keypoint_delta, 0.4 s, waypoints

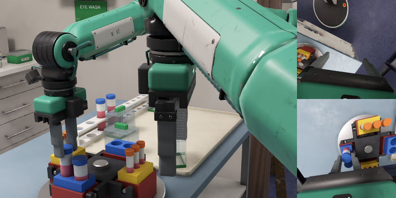R -180 339 799, 1 100 0, 49 0 87, 31. L 31 221 519, 0 100 0, -20 0 -98, 110. Base. Camera 1354, -1 28 96, 100 2 0

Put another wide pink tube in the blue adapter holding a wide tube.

R501519500514500526484501472 L500500500 B500500500
